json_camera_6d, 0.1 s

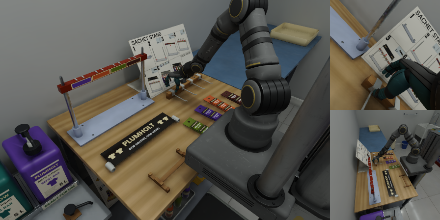R 35 -115 1051, -13 72 68, -73 -53 42, 45, tips 13 10 105, 18 68 106, 4 67 106. Base. Camera 628, 4 -78 -63
{"arm": {"position": [0.035, -0.115, 1.051], "rotation": [-0.669, 0.444, -0.596, -0.732, -0.533, 0.424], "gripper": 0.045, "thumb": [0.013, 0.010, 0.105], "index": [0.018, 0.068, 0.106], "middle": [0.004, 0.067, 0.106]}, "base": [0.000, 0.000, 0.000]}

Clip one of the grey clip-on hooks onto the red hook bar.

{"arm": {"position": [0.035, -0.100, 1.063], "rotation": [-0.670, 0.446, -0.594, -0.732, -0.534, 0.424], "gripper": 0.036, "thumb": [0.013, 0.013, 0.105], "index": [0.018, 0.063, 0.106], "middle": [0.004, 0.061, 0.106]}, "base": [0.000, 0.000, 0.000]}
